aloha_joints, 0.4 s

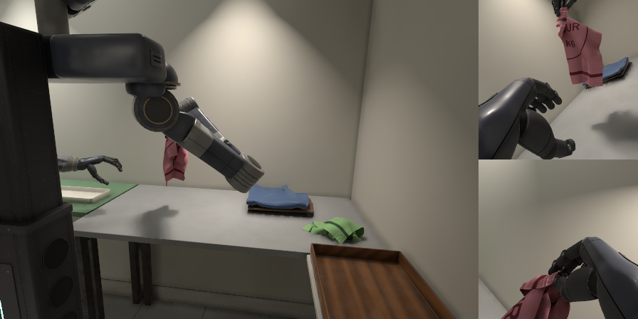R joints 56 55 -70 126 33 -49 29, 507 -83 1172, 62 35 -71, 61 35 71, 0, tips 16 49 121, 24 57 126, 4 55 125, -12 51 122, -28 52 110. L joints 20 6 12 96 78 -91 -70, 449 171 950, 32 -60 -73, -50 55 -67, 59, tips 15 -10 125, 21 -84 126, 4 -84 125, -13 -84 122, -28 -87 110. Torso joints 621. Base. Camera -549 -515 1259, 97 14 -21, 15 -99 2
[0.351, 0.111, 0.213, 1.677, 1.365, -1.581, -1.225, 0.62, 0.015, -0.010, 0.125, 0.021, -0.084, 0.126, 0.004, -0.084, 0.125, -0.013, -0.084, 0.122, -0.028, -0.087, 0.110, 0.986, 0.952, -1.221, 2.202, 0.570, -0.859, 0.503, 0.00, 0.016, 0.049, 0.121, 0.024, 0.057, 0.126, 0.004, 0.055, 0.125, -0.012, 0.051, 0.122, -0.028, 0.052, 0.110, 0.621, 0.000, 0.000, 0.000]

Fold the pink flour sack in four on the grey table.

[0.338, 0.094, 0.212, 1.658, 1.400, -1.525, -1.171, 0.62, 0.015, -0.010, 0.125, 0.021, -0.083, 0.126, 0.004, -0.085, 0.125, -0.013, -0.085, 0.122, -0.028, -0.086, 0.110, 0.916, 0.941, -1.194, 2.201, 0.471, -0.929, 0.565, 0.00, 0.020, 0.075, 0.105, 0.020, 0.037, 0.117, 0.004, 0.045, 0.120, -0.012, 0.052, 0.122, -0.028, 0.052, 0.110, 0.621, 0.000, 0.000, 0.000]
